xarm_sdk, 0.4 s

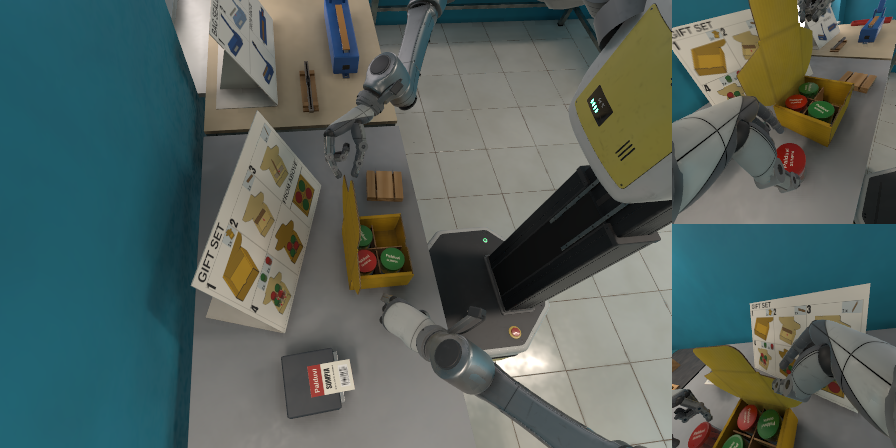R 591 -74 1022, 0 82 -57, 100 0 1, 9, tips 16 33 134, 17 68 135, 7 47 81, -11 44 71. L 491 216 896, -24 -30 -92, -79 61 1, 48, tips 11 -7 134, 16 -95 135, 7 -47 80, -11 -43 71. Base. Camera 708 416 1734, -10 -45 -89, -99 12 5
right.set_servo_cartesian([591.4, -74.1, 1022.2, 179.4, -54.9, 90.4])
right.set_gripper_position(72)
right.move_thumb(15.6, 32.7, 134.2)
right.move_index(16.6, 68.2, 135.3)
right.move_middle(6.8, 47.2, 80.8)
right.move_ring(-10.6, 43.8, 71.3)
left.set_servo_cartesian([491.3, 216.2, 895.6, 179.4, -22.8, -127.1])
left.set_gripper_position(391)
left.move_thumb(11.4, -6.9, 133.9)
left.move_index(16.0, -94.8, 135.5)
left.move_middle(6.8, -46.9, 79.9)
left.move_ring(-10.9, -43.2, 71.2)
base.move(0.0, 0.0, 0.0)

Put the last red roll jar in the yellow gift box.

right.set_servo_cartesian([591.7, -74.0, 1022.1, 179.5, -55.0, 90.3])
right.move_thumb(15.3, 32.9, 134.2)
right.move_index(15.8, 68.8, 135.5)
right.move_middle(6.3, 47.1, 80.6)
right.move_ring(-10.6, 43.6, 71.7)
left.set_servo_cartesian([491.5, 215.8, 870.6, 179.0, -23.1, -127.0])
left.set_gripper_position(247)
left.move_thumb(12.8, -19.3, 133.9)
left.move_index(16.0, -81.0, 135.5)
left.move_middle(6.8, -46.8, 80.0)
left.move_ring(-10.9, -43.2, 71.3)
base.move(0.0, -0.1, 0.0)
